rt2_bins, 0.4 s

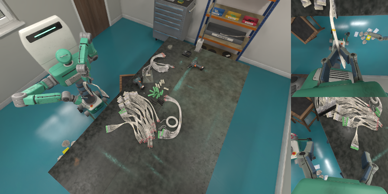R 504 -137 1052, 38 51 -77, 90 -41 17, 116. L 392 5 1148, -2 4 -100, 36 -93 -4, 5. Base. Camera 1427 -282 2312, -37 39 -84, 73 68 -1

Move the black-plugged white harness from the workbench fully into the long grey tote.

0 128 128 128 128 128 128 0 128 128 128 128 128 128 255 48 189 117
